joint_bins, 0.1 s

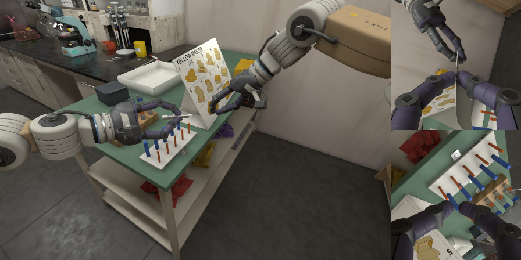R joints 111 15 -96 50 -65 33 31, 577 -92 174, 20 58 -79, -33 80 50, 4, tips 0 -10 146, 0 10 146. L joints 100 45 -106 115 3 -9 115, 491 26 216, 48 -86 -16, -44 -7 -90, 0, tips 0 8 146, 0 -6 147. Torso joints 381. Base. Head -3 38. Camera 121 -2 462, 78 -4 -62, -5 -100 0

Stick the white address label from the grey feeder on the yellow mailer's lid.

128 128 128 128 128 128 128 9 128 128 128 128 128 128 128 128 128 128 128 128 128 0 128 128 128 128 128 128 128 129 124 129 128 128
